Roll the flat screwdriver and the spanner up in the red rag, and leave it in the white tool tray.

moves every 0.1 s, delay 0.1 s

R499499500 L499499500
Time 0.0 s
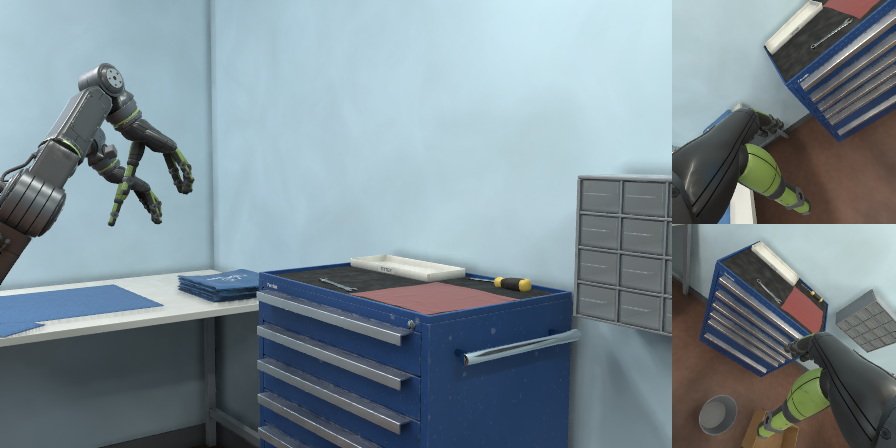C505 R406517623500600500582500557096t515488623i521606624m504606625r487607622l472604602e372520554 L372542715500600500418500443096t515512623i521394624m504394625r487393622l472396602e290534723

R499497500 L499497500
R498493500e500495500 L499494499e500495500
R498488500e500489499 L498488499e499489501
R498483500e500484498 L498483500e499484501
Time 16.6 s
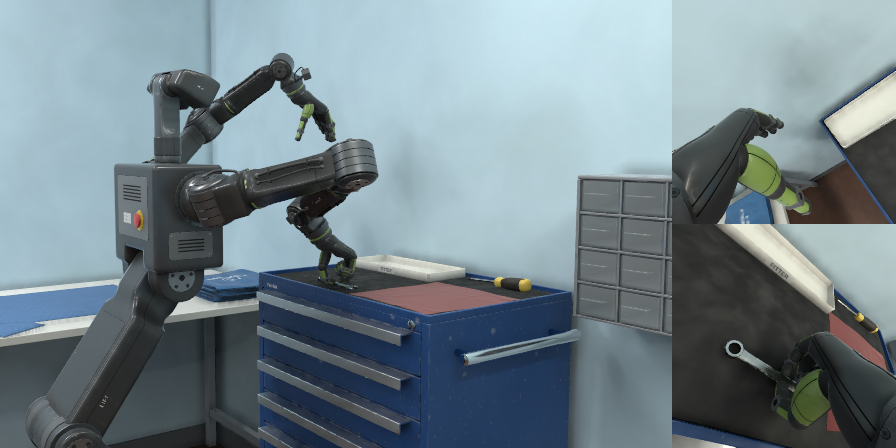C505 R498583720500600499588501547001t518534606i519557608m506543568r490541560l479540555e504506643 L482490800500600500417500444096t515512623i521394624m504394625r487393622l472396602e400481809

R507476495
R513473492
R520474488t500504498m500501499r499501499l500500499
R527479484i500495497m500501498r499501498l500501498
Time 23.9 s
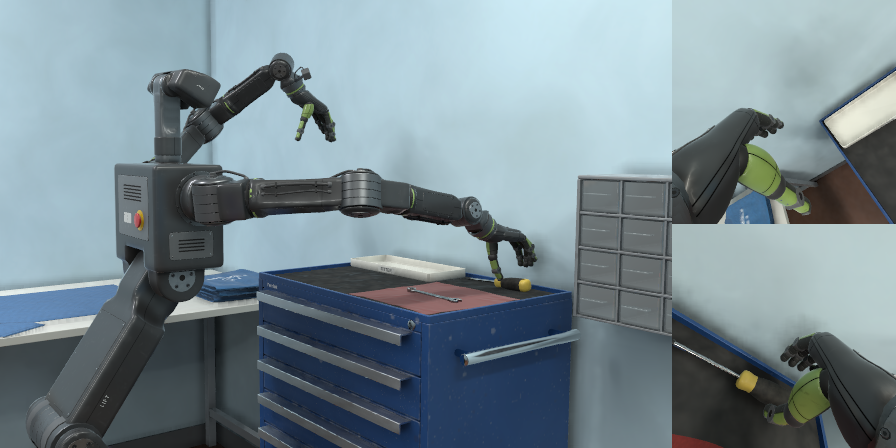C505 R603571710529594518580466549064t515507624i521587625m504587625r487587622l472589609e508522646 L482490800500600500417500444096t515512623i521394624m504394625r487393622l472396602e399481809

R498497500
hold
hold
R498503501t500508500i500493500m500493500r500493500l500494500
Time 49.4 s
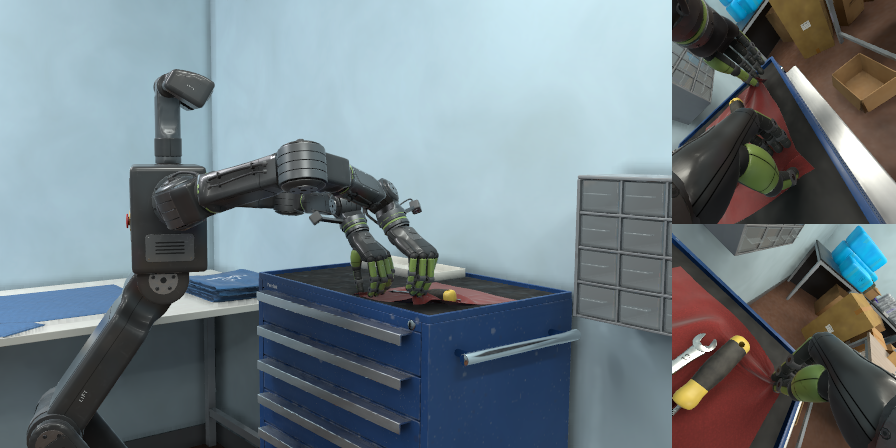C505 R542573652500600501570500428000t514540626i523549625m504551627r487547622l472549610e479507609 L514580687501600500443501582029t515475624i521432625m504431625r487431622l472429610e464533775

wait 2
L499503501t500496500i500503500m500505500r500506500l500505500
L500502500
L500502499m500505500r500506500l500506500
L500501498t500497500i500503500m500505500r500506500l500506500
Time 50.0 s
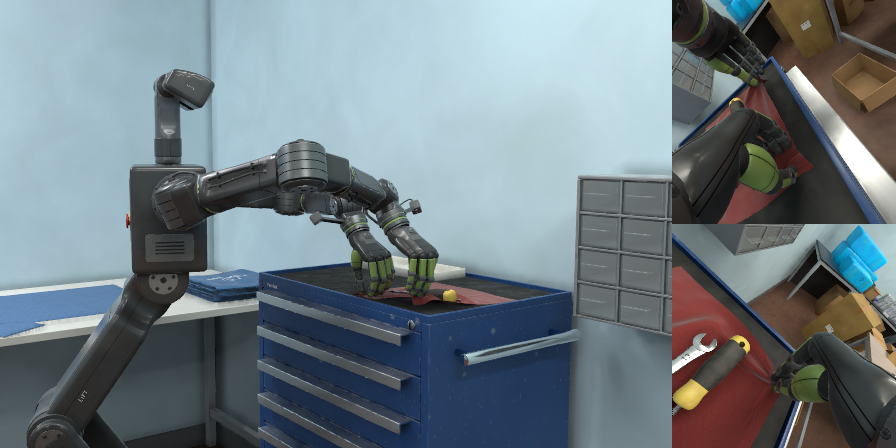C505 R542573652500600501570500428000t514540626i523549625m504551627r487547622l472549610e479507609 L514580687501600500443500582022t515472624i521435625m504436625r487436622l472433610e464533775

L500501498t500497500m500504500r500506500l501506500
L500501498t501497500i500502501m500505500r500506499l501506500
L501501498t501496500i500502501m500505500r500506499l500506500
L501500498i500503501m500505500r500506500l500506500
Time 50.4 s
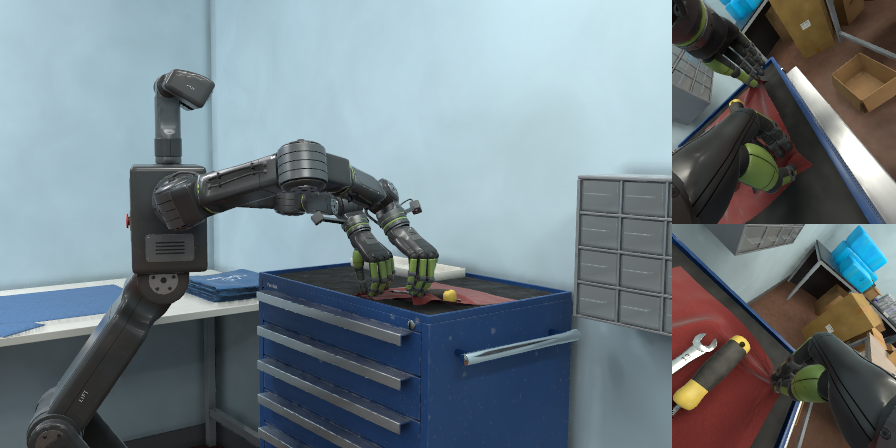C505 R542573652500600501570500428000t514540626i523549625m504551627r487547622l472549610e479507609 L515580686501600500443500582015t515470624i521439625m504441625r487443622l473441610e465533773

L500500498t500496500i500503500m500505500l500506500
L500501498t500496500i500503500m500505500r500505500l500506500
L500501499t500496500i500503500m500505500r500506500l500506499
L499500500t500496500i500503501m500505500
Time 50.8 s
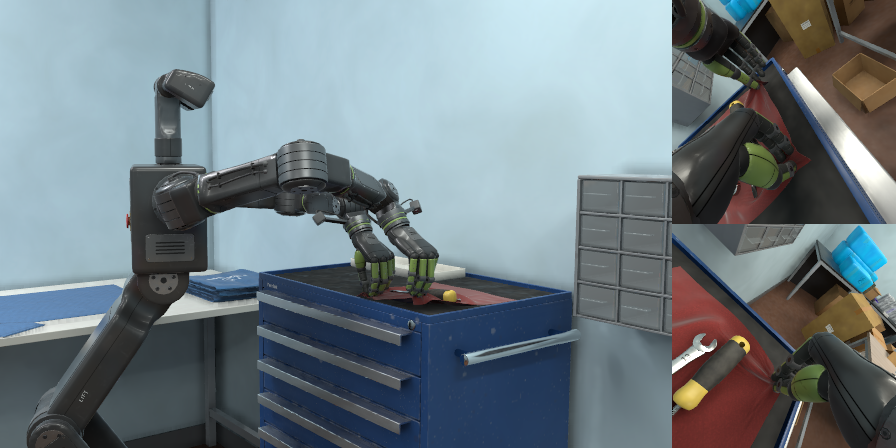C505 R542573652500600501570500428000t514540626i523549625m504551627r487547622l472549610e479507609 L516580685501600500443500582005t515466624i521444625m504448625r487450622l472448610e465533772

Lt500495500i500503501m500505500
Lt500495500i500504500
Lt500494500i500506499
Lt500497499
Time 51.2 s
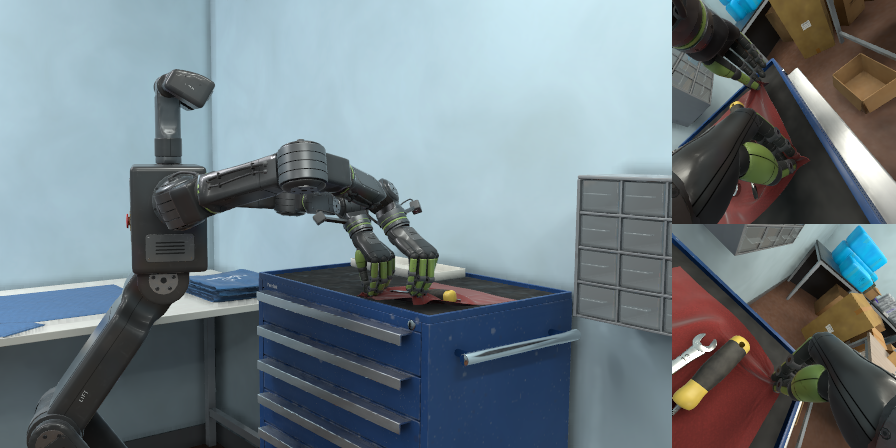C505 R542573652500600501570500428000t514540626i523549625m504551627r487547622l472549610e479507609 L516580685501600500443500582000t515464625i521448626m504451626r487453622l472451609e465533771

Lt501491497m500504498
L499498501t501484495i499508497m500506497
L499496501t502479493i499510496m501507497
L499492501
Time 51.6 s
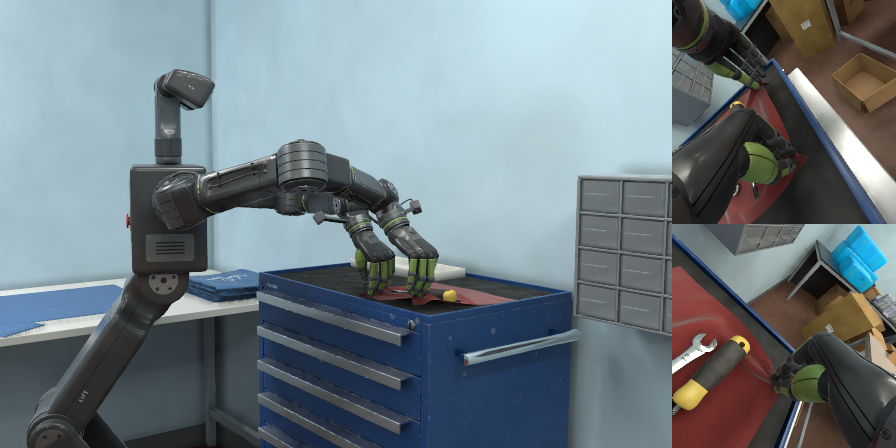C505 R542573652500600501570500428000t514540626i523549625m504551627r487547622l472549610e479507609 L516580685501600501443500582000t515462625i521448626m503452626r487453622l472451609e465533771

L499487501
L500484502
L501486503
L500490502
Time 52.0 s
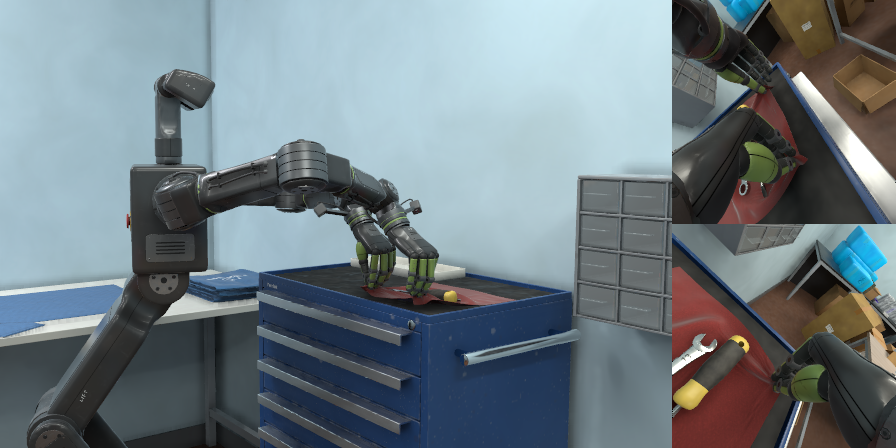C505 R542573652500600501570500428000t514540626i523549625m504551627r487547622l472549610e479507609 L516575685501600501443500582000t516461625i522448626m505452626r487453622l472451609e465530771

L499494501
hold
hold
R491498499 L492499500
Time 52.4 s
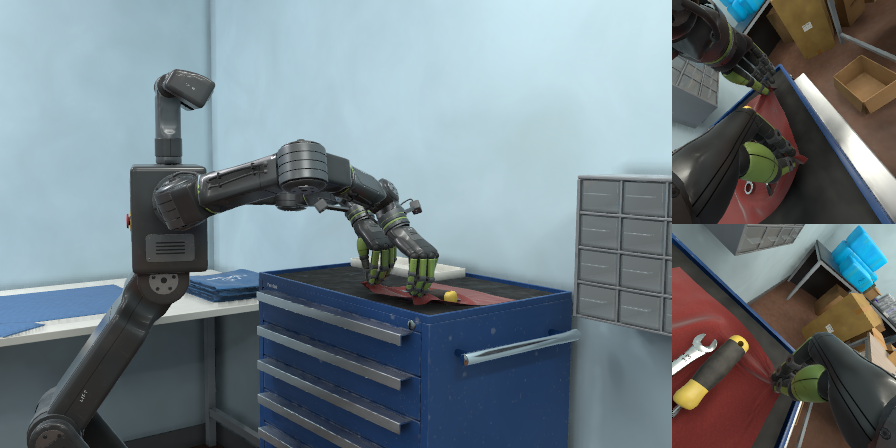C505 R542573652500600501570500428000t514540626i523549625m504551627r487547622l472549610e479507609 L517573685500600501443500582000t516461625i522448626m505452626r487453622l472451609e465529771

R483498499 L485499500
R476499498 L479499500
R472499498 L476499500
R471498498 L474499500
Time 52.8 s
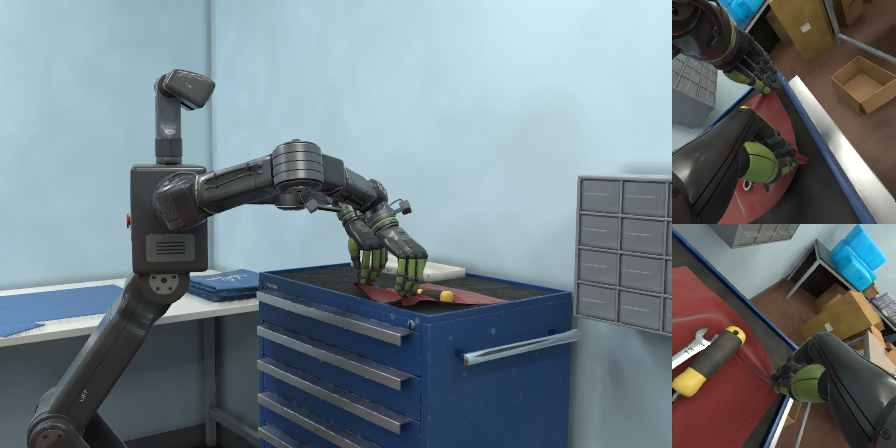C505 R534573651501600501570500428000t514540626i523549625m504551627r487547622l472549610e477507606 L510573685501600501443500582000t516461625i522448626m505452626r487453622l472451609e465529774

R471498498 L475499500e498497508
R475499498 L479499500e499495505
R481499499 L483499500500500501500
R489499500500500501500 L490499501
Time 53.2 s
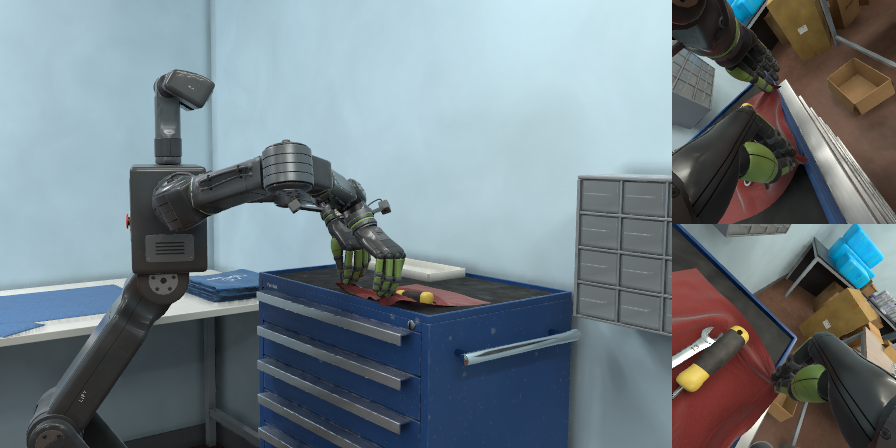C505 R523573650501600500570499428000t514540626i523549625m504551627r487547622l472549610e473507600 L501573685501600501443500582000t516461625i522448626m505452626r487453622l472451609e464528777

hold
hold
hold
R499499500
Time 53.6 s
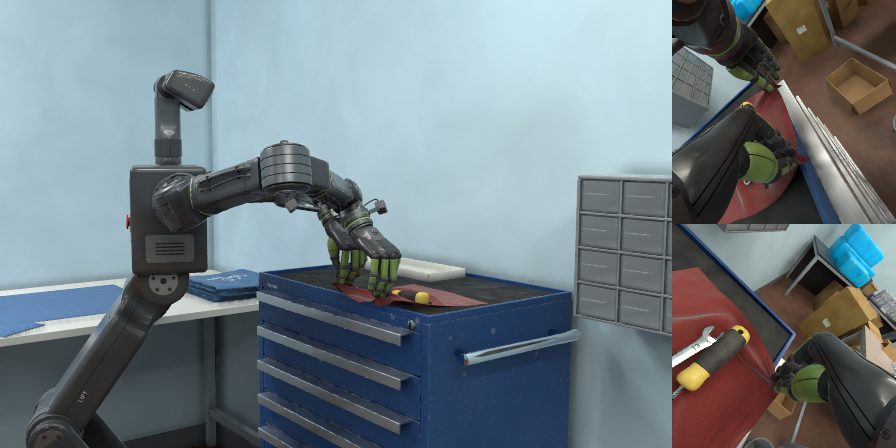C505 R522573650500600500570500428000t514540626i523549625m504551627r487547622l472549610e472508599 L499573685500600501443500582000t516461625i522448626m505452626r487453622l472451609e464528778

R500498501 L499498501
R504495503 L503494502
R509492506499500500500 L508490505
R516488509498499501500 L513487508499500500500
